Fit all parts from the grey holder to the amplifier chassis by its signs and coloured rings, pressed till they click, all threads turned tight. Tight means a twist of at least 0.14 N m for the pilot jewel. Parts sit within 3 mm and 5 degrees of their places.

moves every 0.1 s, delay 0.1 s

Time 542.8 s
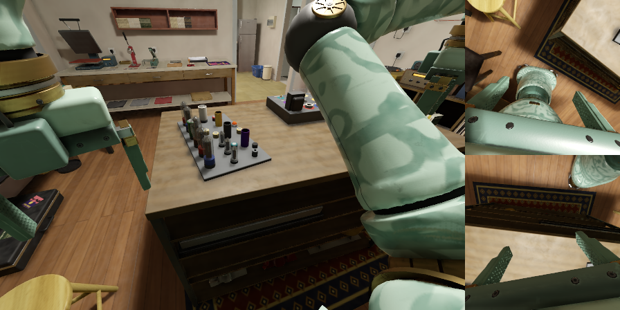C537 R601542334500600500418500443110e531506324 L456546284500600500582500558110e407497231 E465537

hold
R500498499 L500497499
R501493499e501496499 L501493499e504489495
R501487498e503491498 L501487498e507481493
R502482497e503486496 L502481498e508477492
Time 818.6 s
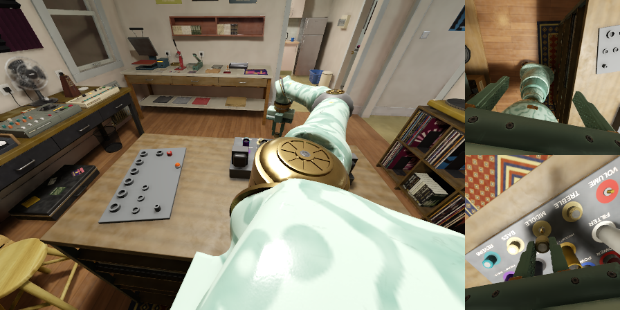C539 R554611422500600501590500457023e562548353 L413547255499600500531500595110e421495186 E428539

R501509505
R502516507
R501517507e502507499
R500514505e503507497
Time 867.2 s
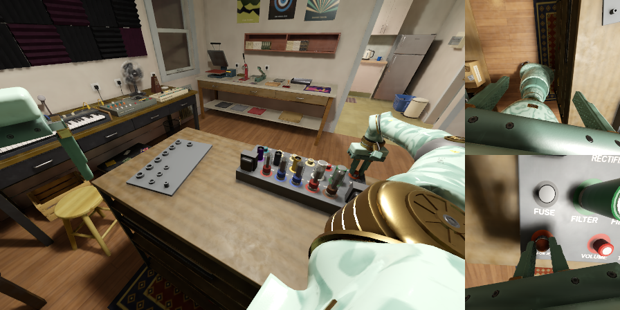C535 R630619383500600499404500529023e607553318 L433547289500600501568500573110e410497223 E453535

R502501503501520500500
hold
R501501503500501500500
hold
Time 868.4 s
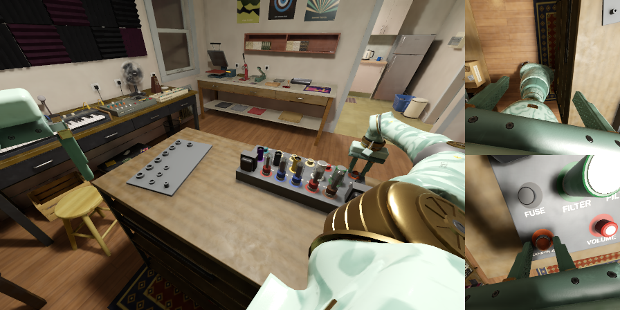C535 R630620383500600500407500537035e607555318 L433547289500600501568500573110e410497223 E453535

R500502503500447500500
R501502503500447500500e505497493
R501503502499447500500
R501503503499447500500
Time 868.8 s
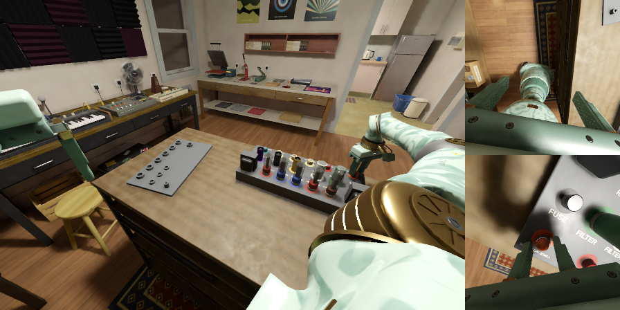C535 R630619383500600500410500457035e607553318 L433547289500600501569500573110e410497223 E453535

R501503503500447500500e505496494
R500502503500447500500
R500502503499446500500
R501503502499447500500e503497495
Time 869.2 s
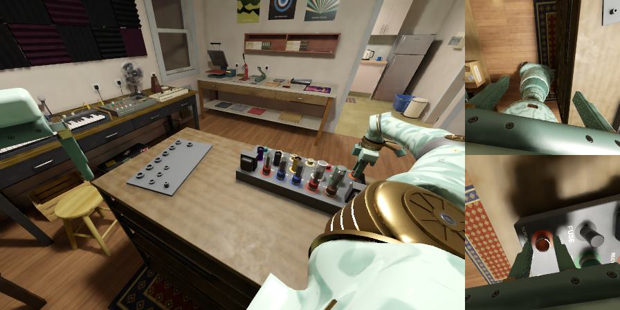C535 R630619383500600500460501408035e607552318 L433547289500600501569500573110e410497223 E453535

R501503502499447501500
R501502503500447501500
R501502503500447500500e506498493
R501503502500447500500
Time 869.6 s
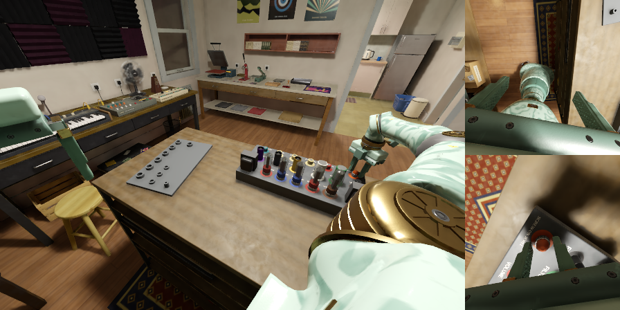C535 R630619383500600500549500413035e607550319 L433547289500600501568500573110e410497223 E453535

R501503502500447500500
R500503503499447500500
R500502503499447500500e504497494
R501502503500447500500
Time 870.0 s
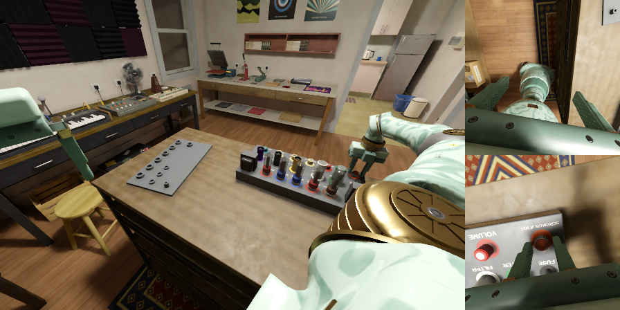C535 R630619383500600500597499476035e606549319 L433547289500600501569500573110e410497223 E453535

R502503502500447501500
R501503502499446500500e504497494
R500502503499446500500
R501502503500447501500
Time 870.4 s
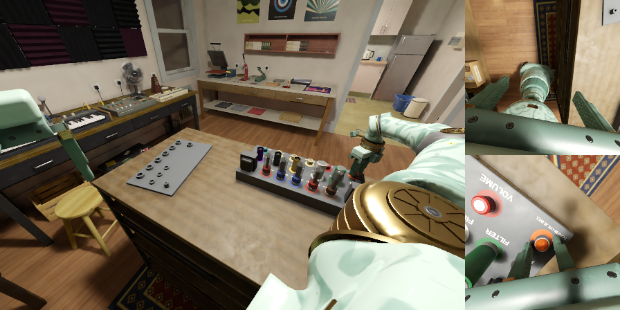C535 R629620383501600500584500554035e606548320 L433547289500600501569500573110e410497223 E453535

R501503502500447501500e505497494
R501503502500447500500
R501502503499447500500e504499494
R501502503499447500500
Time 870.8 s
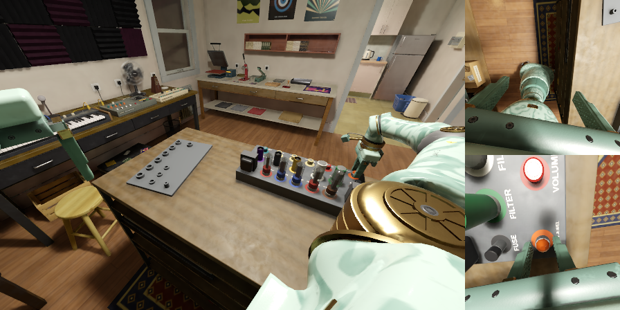C535 R630620383500600500528500596035e606548319 L433547289500600501568500573110e410497223 E453535

R501503503500450500500
R501503502500469500500
hold
hold
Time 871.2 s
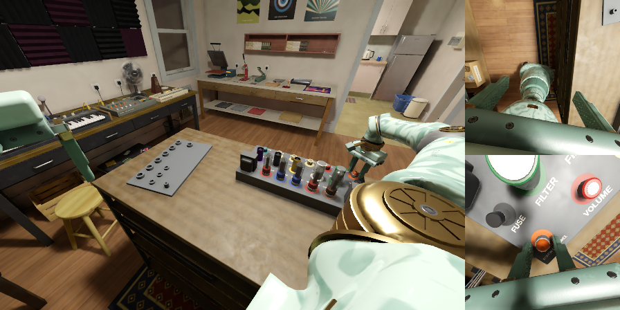C535 R630620383500600500462500593035e606548320 L433548289500600501568500573110e410498223 E453535

R501502503499500500500
R501502503499500500465
hold
R501503502
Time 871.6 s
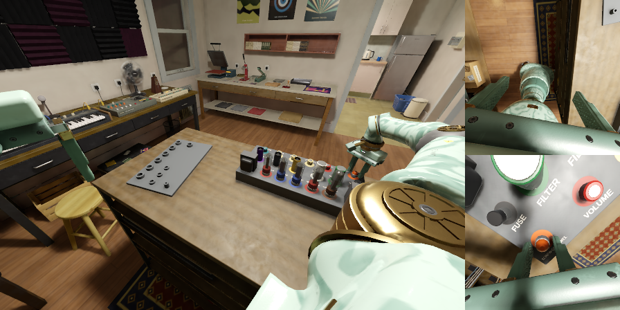C535 R630620383500600500461500592025e606548320 L433548289500600501568500573110e410498223 E453535

hold
hold
hold
R501503502500523500500
R501503503500545500500e505501492
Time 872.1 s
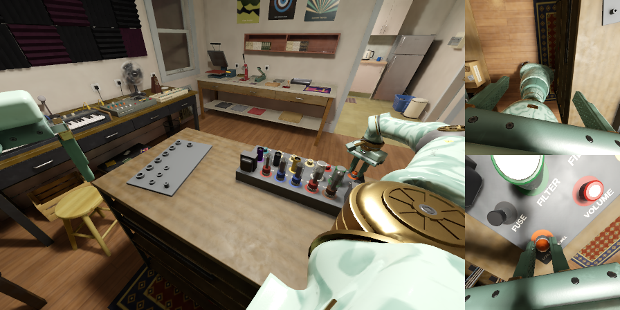C535 R630620383500600500475500597024e606548320 L433548289500600501568500573110e410498223 E453535

R501503503500552500500
R501503503500554500500
R501503503500554500500e505501492
R501503503501553500500
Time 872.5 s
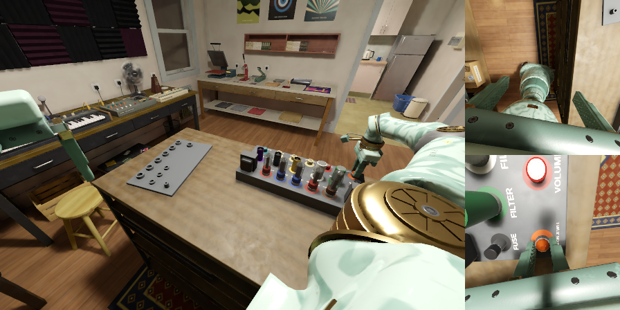C535 R630620383500600500553500585024e606549320 L433547289500600501568500573110e410497223 E453535

R501503503500553500500
R501503503500553500500
R501502503500553499500e506501491
R501502503500553499500
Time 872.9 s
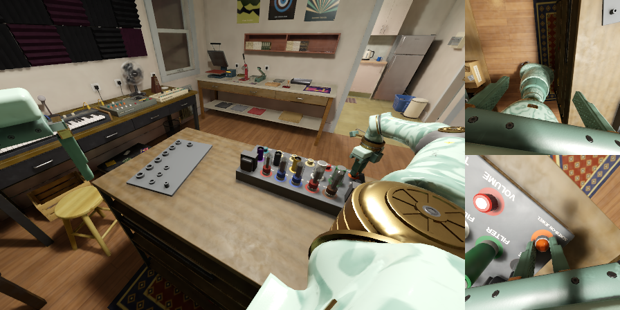C535 R630620383500600500595500530024e606548320 L433547289500600501569500573110e410497223 E453535

R501502503501553499500
R501502503500553499500e506502491
R501502503500554499500
R501502503500554499500
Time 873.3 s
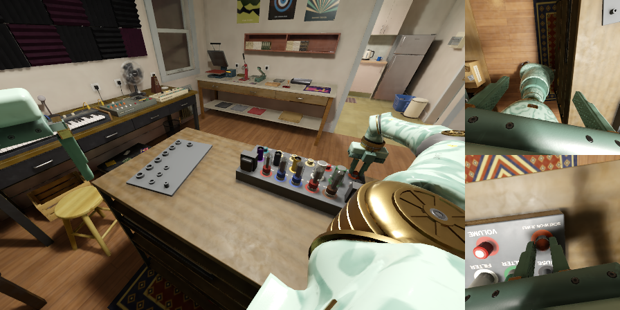C535 R629620383500600500581500442024e607550319 L433547289500600501569500573110e410497223 E453535

R502502503500553499500
R501502503500553499500e505503493 Le496499494
R501502503499553500500
R501502503499553500500
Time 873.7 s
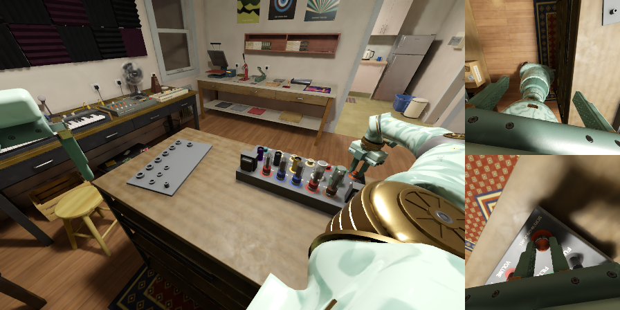C535 R629620383500600500514500401024e607552319 L433547289500600501569500573110e410497223 E453535

R501502503500554499500
R501502503500553500500e505503493
R501502503500553500500
R501502503500553500500e504504493
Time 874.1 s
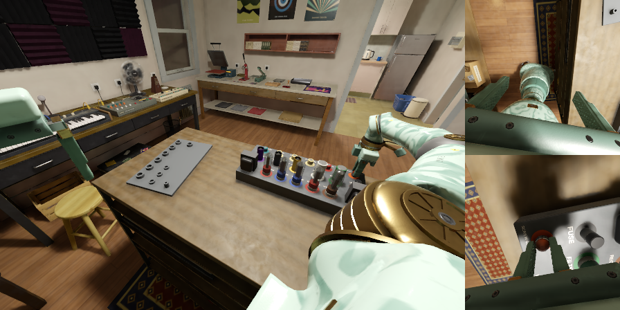C535 R630619383500600500437500422024e607552318 L433546289500600501568500573110e410497223 E453535

R501502503500553500500
R501501503500553500500
R501501503500554500500e504504493
R501501503500554500500
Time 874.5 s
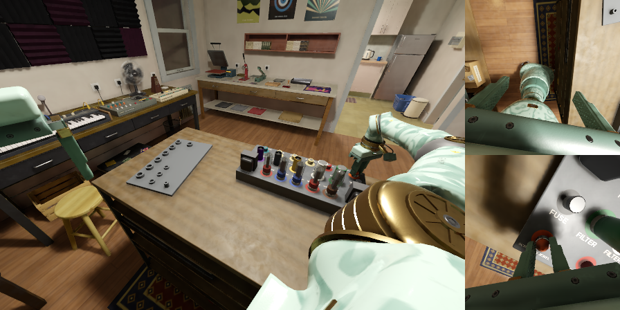C535 R630620383500600500400500493024e607554318 L433547289500600501569500573110e410497223 E453535

R502501503501553500500
R502501503500549500500e503506492
R502501503500531500500
R501501503
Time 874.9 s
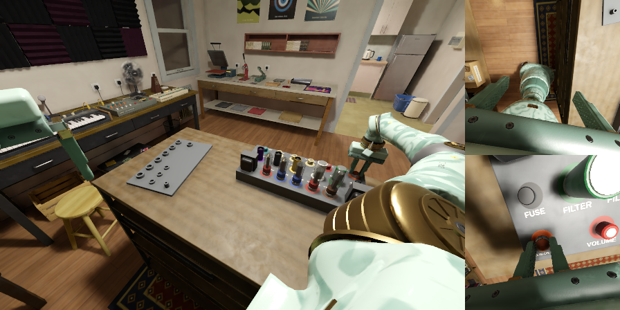C535 R629620383500600499416500555024e607556318 L433547289500600501569500573110e410498223 E453535

hold
hold
R501501503500500500511
hold
hold
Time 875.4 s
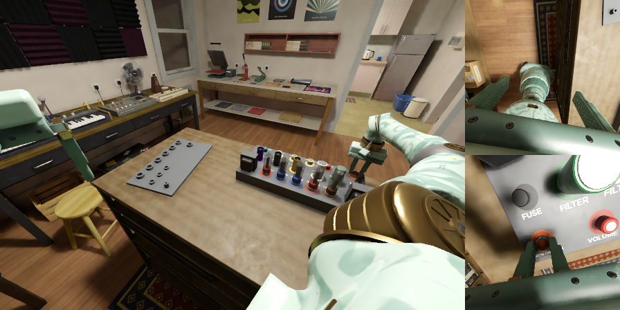C535 R629620383500600500419500558035e606556318 L433547289500600501568500573110e410498223 E453535

hold
R501503503500487500500
R501503503500465500500
R501502503500451500500
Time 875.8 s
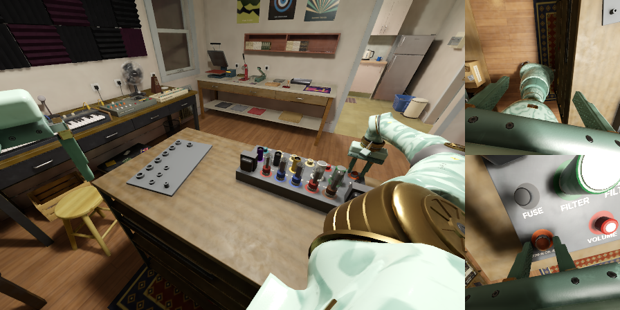C535 R630620383500600500414500551035e607556318 L433547289500600501568500573110e410498223 E453535

R500502502499448500500e504498494
R500503502499447500500
R501503503500447500500
R501503503500447500500
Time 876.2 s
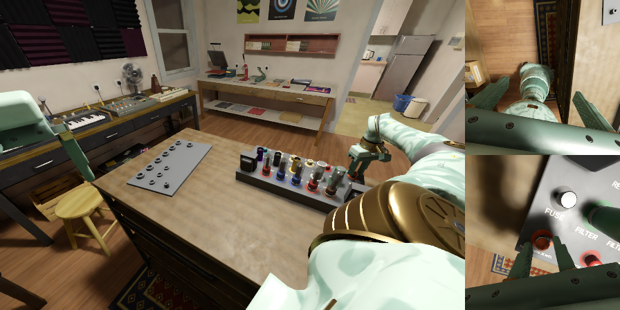C535 R629621383500600500406500467035e607554318 L433548289500600501568500573110e410498223 E453535

R501502503499447500500
R501502503499446500500e504497495
R500503503500447500500
R500503503500447500500
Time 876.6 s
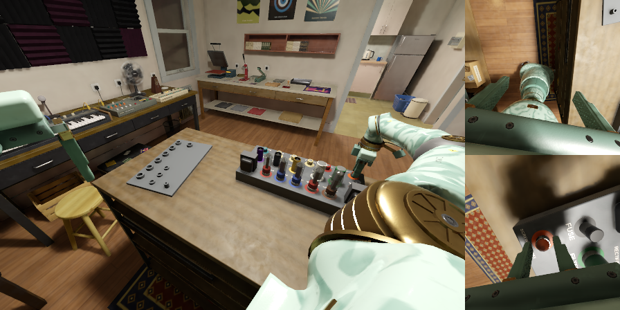C535 R630620383500600500451500413035e607552319 L433547289500600501568500573110e410497223 E453535

R501502502499447500500
R501502502499447500500e504498494 Le495499494
R501503503500446501500
R501503503500447501500
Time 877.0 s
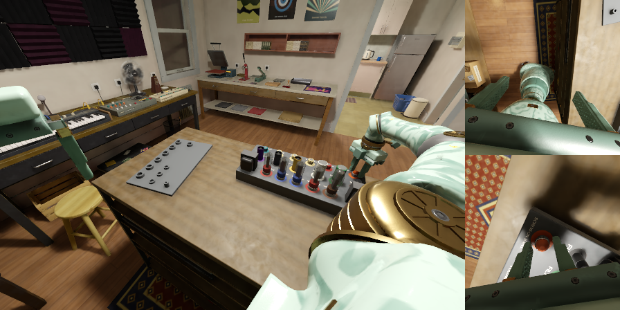C535 R630619383500600500539500408035e607551319 L433547289500600501569500573110e410498223 E453535

R501503503499447500500
R500502502499447500500e505498494
R501502502500447500500
R501503502500446500500
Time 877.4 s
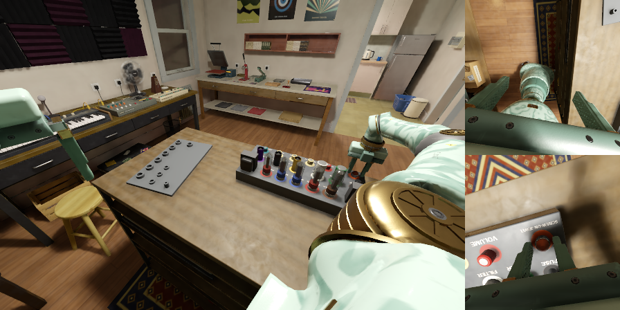C535 R629620383500600500594500466035e607550319 L433547289500600501569500573110e410498223 E453535

R501503502500447500500
R501503503499447501500e503498495
R501502503499447501500
R501502503500447500500
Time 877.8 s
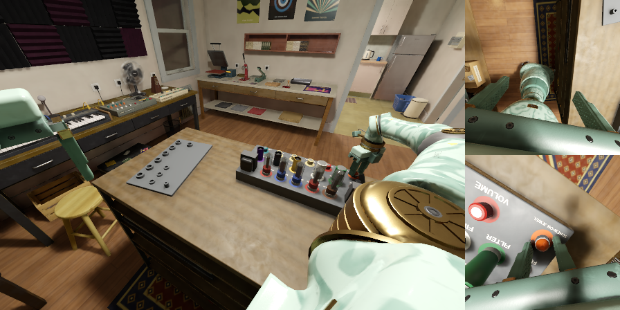C535 R630620383500600500589500545035e606549320 L433547289500600501569500573110e410498223 E453535

R501503502500447500500
R501503502499447500500e504498494
R500502503499446500500
R501502503500446501500
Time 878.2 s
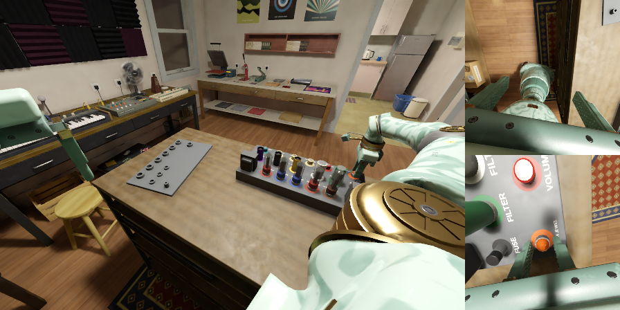C535 R630620383501600500538500593035e606548320 L433547289500600501568500573110e410498223 E453535

R501503503500447501500e505499494
R501503502499459500500
R501502502499481500500
hold
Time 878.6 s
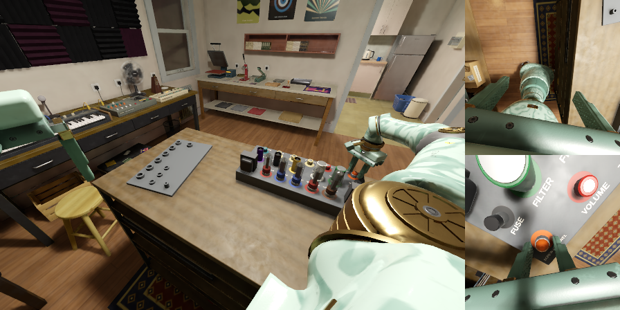C535 R629621383500600500465500594035e606549320 L433548289500600501568500573110e409498223 E453535

R500503503500500500500
R501503503
R502502502500500500493
hold
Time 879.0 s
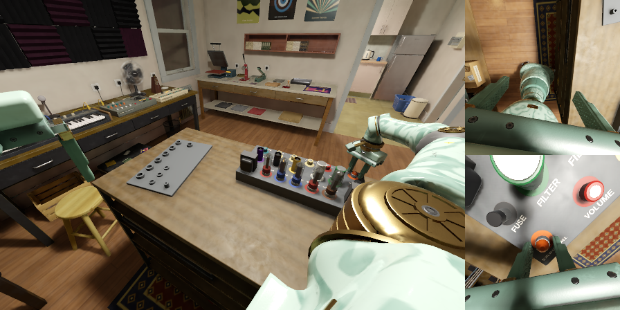C535 R629620383500600500461500592032e606548320 L433548289500600501568500573110e409498223 E453535

R501503503500500500493
R500503503
R501503502499500500493
hold
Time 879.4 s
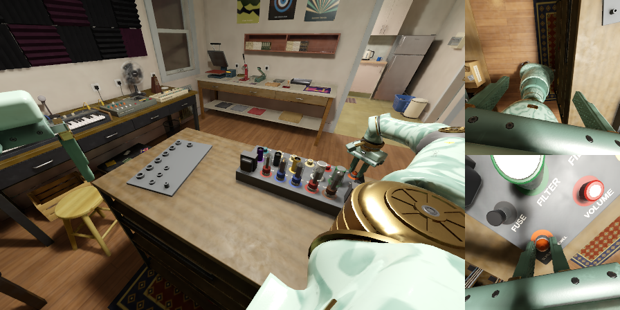C535 R630620384500600500461500592024e606548320 L433548289500600501568500573110e409498223 E453535

R501503502500500500493
hold
hold
R501503502499523500500
R501503502499546500500
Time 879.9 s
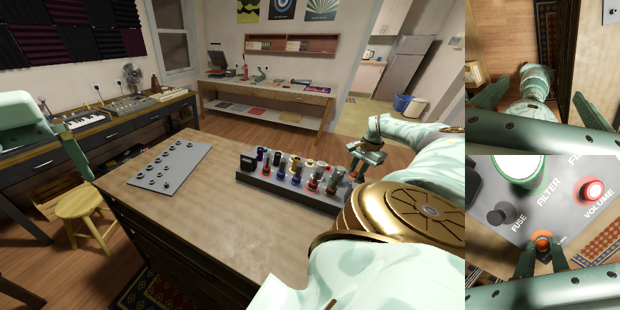C535 R630620383500600500474500597024e606548320 L433548289500600501568500573110e409498223 E453535

R501503503500552500500e505502493
R501503503500553500500
R501503503500554500500
R501503503500555500500
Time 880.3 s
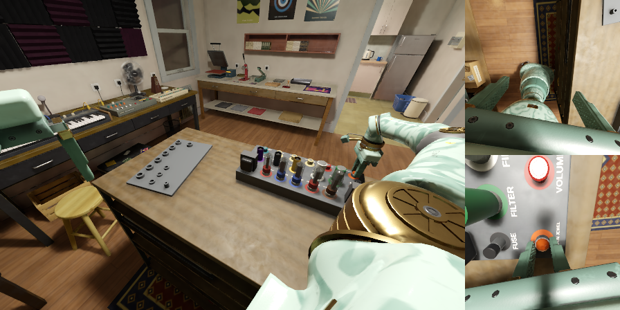C535 R630620383500600500541500591025e606549320 L433547289500600501569500573110e410498223 E453535

R500503503500555500500e505500492
R501503503500556500500
R501503503500556500500e505501492
R501502502500556500500
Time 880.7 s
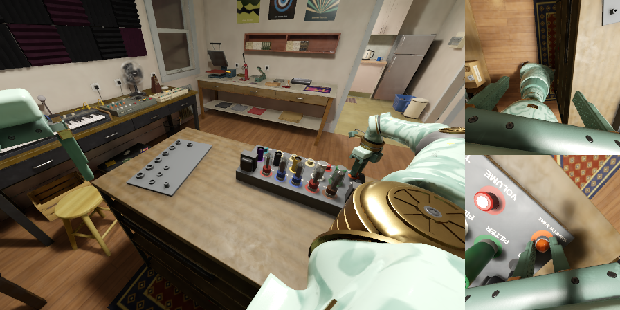C535 R630620383500600500597500523024e606549320 L433547289500600501568500573110e410498223 E453535

R501502502500556500500
R501502502500556500500e505503491
R501502503500556500500
R501502503500556500500
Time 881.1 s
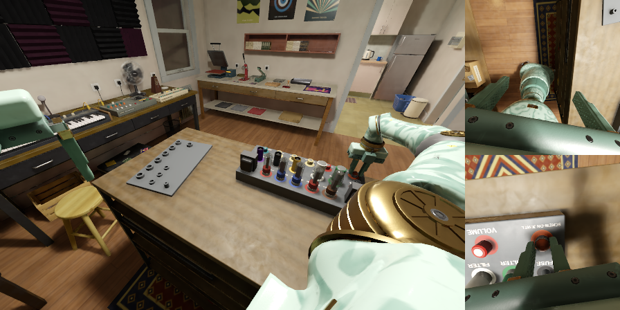C535 R629620383500600500583500445024e606550319 L433547289500600501569500573110e410498223 E453535

R501502502500555500500
R501503502500555500500e505503492 Le496500494
R501503503500555500500 Le498497493
R501503503500556500500
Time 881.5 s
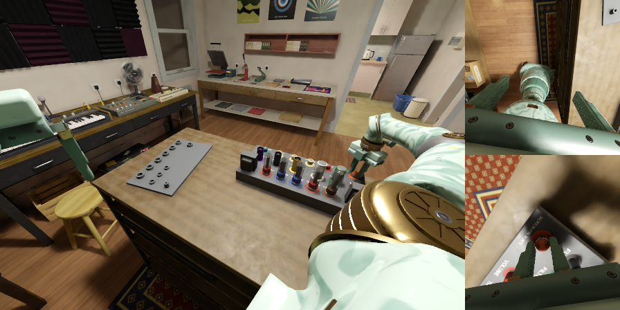C535 R630620383500600500517500402024e607552319 L433547289500600501568500573110e410497223 E453535

R501502503500555500500
R501502503500555500500e504504493
R501502503500556500500
R501502503500556500500
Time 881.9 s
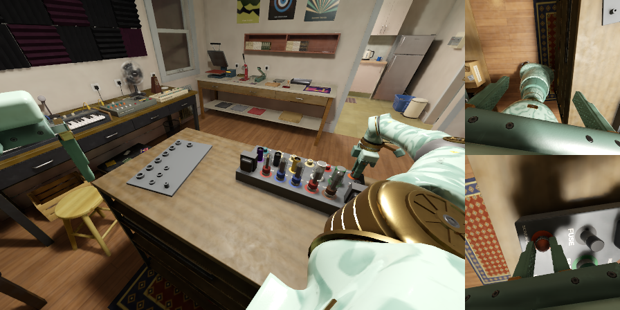C535 R629621383500600500440500420024e607554318 L433548289500600501569500573110e410498223 E453535

R501502503500555500500
R500503504500556500500e504505493
R501503504500556500500e504507493
R501503503500552500500e504504494
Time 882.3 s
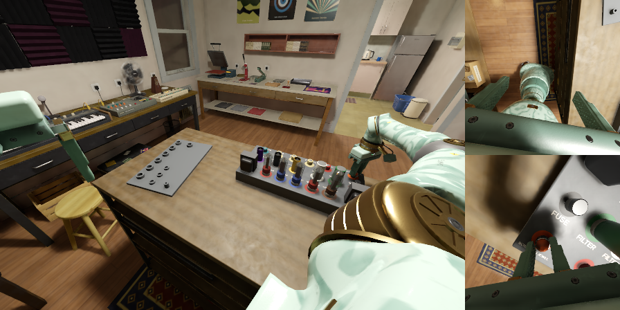C535 R629620383501600500403501477024e607554318 L433547289500600501568500573110e410497223 E453535

R502503503500533500500
hold
R501503503500505500500
hold
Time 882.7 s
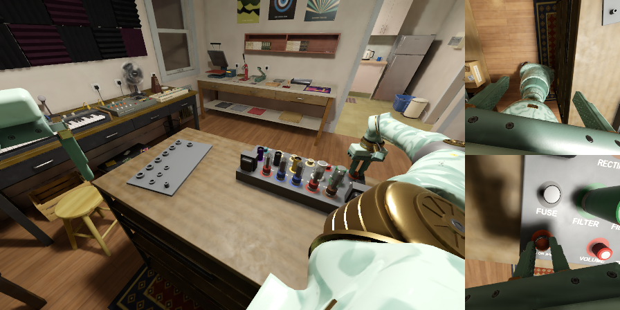C535 R630620383500600500401500515024e607555318 L433547289500600501569500573110e410497223 E453535

hold
R501502503500502500512
hold
hold
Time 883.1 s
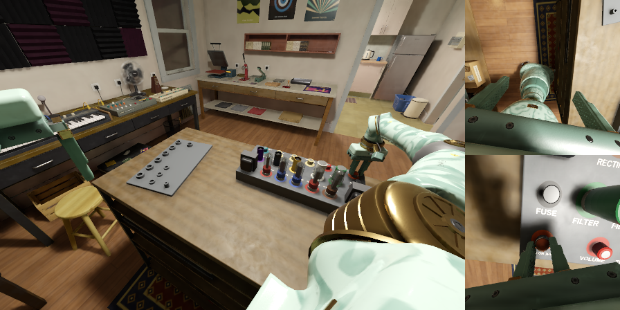C535 R630620383500600500401500516036e607554318 L433547289500600501569500573110e410497223 E453535

R501503503
R501501503
R500492502
R498481499500499500500
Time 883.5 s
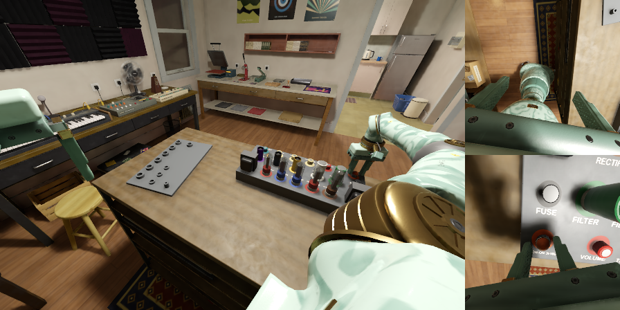C535 R630618383500600500401500517036e607554317 L433547289500600501569500573110e410497223 E453535

R495469492500496501500
R492460485500494500500e518486470
R488457480499491500500e518483466
R486458477499488500534e516481466
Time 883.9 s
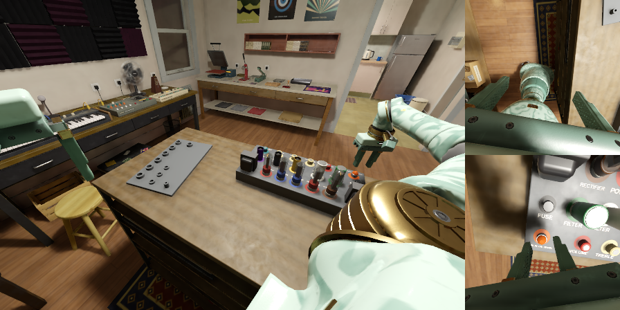C535 R627604378500600501400500510036e611550311 L433547289500600501568500573110e410497223 E453535

R485460475499486500500e513480466
R484462474499485501500e511480466
R485467476499487501500e508481471
R488475478499490501500e506485474
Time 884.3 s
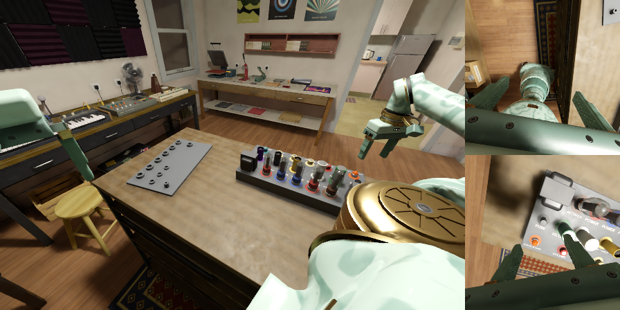C535 R620584365501600501401501488070e618540296 L433547289500600501568500573110e410497223 E453535

R491486484499493501500
R494493491499495501500
R497497497
R499498500
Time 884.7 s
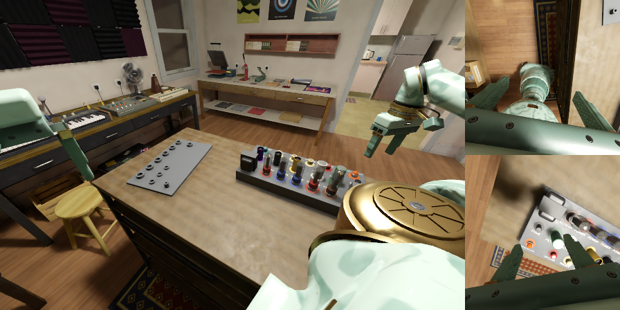C535 R617578360500600500402500480070e618537291 L433547289500600501569500573110e410497223 E453535

hold
hold
hold
hold
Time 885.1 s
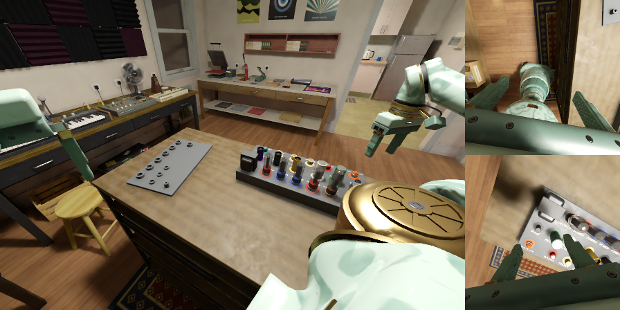C535 R616578359500600500402500480070e618537291 L433547289500600501569500573110e410497223 E453535

hold
R500501502
hold
hold
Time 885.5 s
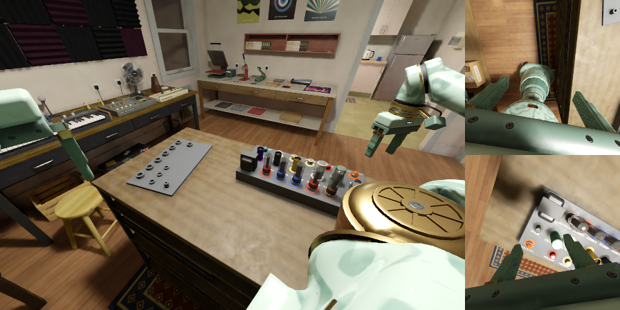C535 R616578359500600500402500480070e618536291 L433547289500600501569500573110e410497223 E453535

hold
hold
hold
hold
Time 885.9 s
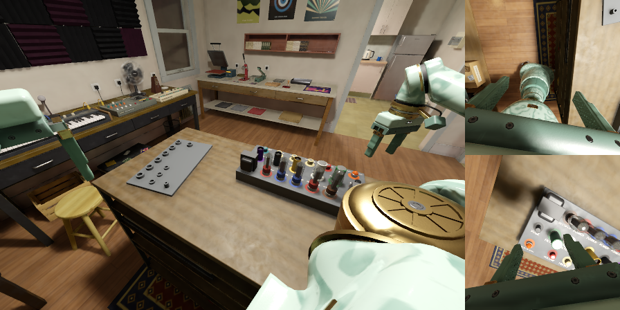C535 R616578359500600500402500480070e618536291 L433547289500600501569500573110e410497223 E453535

done
